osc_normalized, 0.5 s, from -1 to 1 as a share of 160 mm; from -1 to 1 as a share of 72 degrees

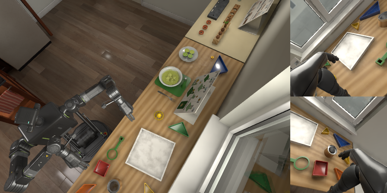R 431 77 289, 0 0 -100, 100 0 0, 96, tips 15 -12 123, 23 106 124, 6 106 125, -9 40 66, -21 39 60. L 397 489 255, 0 0 -100, -100 0 0, 96, tips 15 12 123, 23 -106 124, 6 -106 125, -10 -40 66, -21 -39 60. Base. Camera 806 407 1387, -34 22 -92, 68 73 -8

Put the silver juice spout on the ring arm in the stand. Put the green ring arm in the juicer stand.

[0.213, -0.019, -0.143, -0.002, 0.000, 0.058, -1.00, 0.000, 0.000, 0.000, 0.000, 0.000, 0.000, 0.000, 0.000, 0.000, 0.000, 0.000, 0.000, 0.000, 0.000, 0.000, 0.060, -0.233, -0.180, 0.001, 0.001, 0.039, -0.81, 0.000, -0.055, 0.006, -0.001, 0.077, 0.007, 0.000, 0.060, 0.000, 0.000, 0.000, 0.000, 0.000, 0.000, 0.000, -0.001, 0.002, 0.000]
